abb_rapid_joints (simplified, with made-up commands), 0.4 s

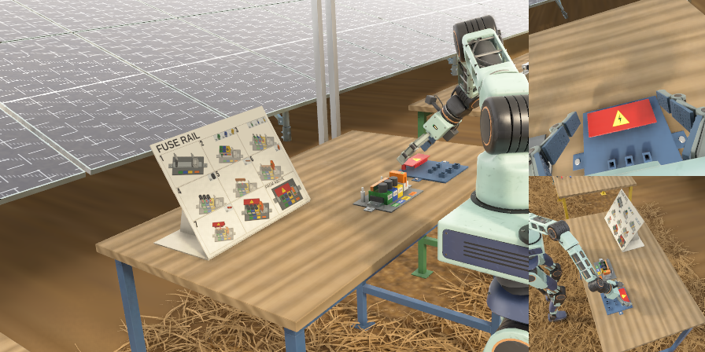R joints 53 67 -12 63 -110 -49 -105, 544 -543 894, 67 1 -74, 2 -100 0, 137. Torso joints 405. Base. Camera -370 1098 1491, 65 -69 -32, -74 -66 -8
MoveAbsJ [52.9,66.6,-12.0,63.1,-110.0,-48.6,-105.4], v10, fine, tool0;
g_MoveTo 136.8;
Set_torso [405.2];
Set_base [0.0,0.0,0.0];

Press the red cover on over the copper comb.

MoveAbsJ [53.1,67.7,-11.7,62.6,-109.4,-48.0,-106.1], v30, fine, tool0;
